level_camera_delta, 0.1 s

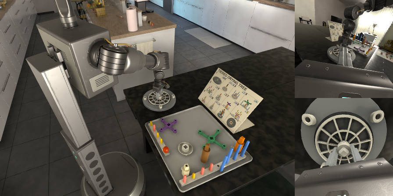R 47 909 1120, 0 100 0, -53 0 -85, 39. L -186 765 1268, 88 0 -47, -47 0 -88, 0. Base. Camera 1753, -3 64 77, 100 5 0

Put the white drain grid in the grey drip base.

R500514500500500500462 L500500500500500500501 B500500500
